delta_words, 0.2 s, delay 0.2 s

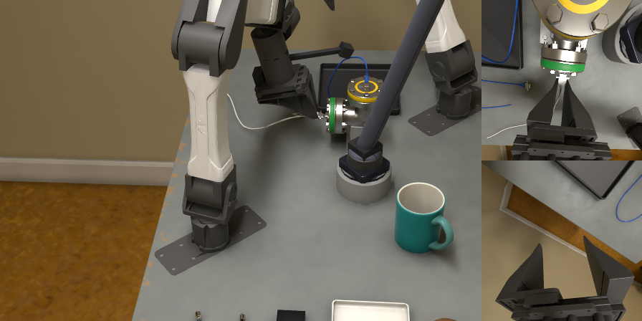R 183 889 1615, 3 100 -8, -79 -2 -61, 75. L 90 933 1260, 24 97 -4, -18 0 -98, 14. Camera 1006, -4 64 77, 100 6 0

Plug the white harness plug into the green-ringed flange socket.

R right 0 L right 2 down 1 away 3 ccw 1 close 10
